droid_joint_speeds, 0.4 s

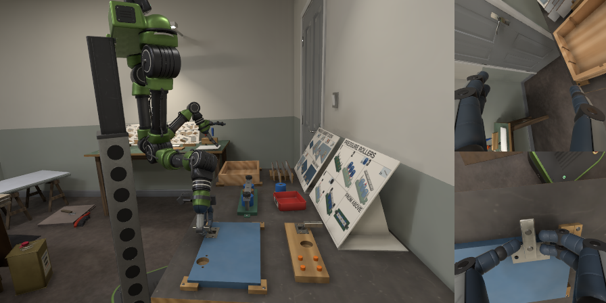R joints 77 -22 119 -26 -72 -130, 106 -501 21, 5 5 -100, 56 82 7, 26, tips 0 -22 129, 12 20 130, -12 21 130. L joints 0 -8 137 11 -108 16, 512 205 245, 86 1 -51, -49 -28 -83, 126, tips 0 75 145, 12 -74 147, -12 -74 147. Torso joints 686. Base. Camera -157 -1220 443, 44 88 -20, 89 -46 -5

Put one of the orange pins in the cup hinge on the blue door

[0.00, 0.01, 0.11, 0.02, -0.11, -0.05, 0.79, 0.000, 0.000, 0.000, 0.000, 0.000, 0.000, 0.000, 0.000, 0.000, 0.00, 0.00, 0.00, 0.00, 0.00, 0.00, 0.00, 0.000, 0.000, 0.000, 0.000, 0.000, 0.000, 0.000, 0.000, 0.000, 0.000, 0.000, 0.000, 0.000]
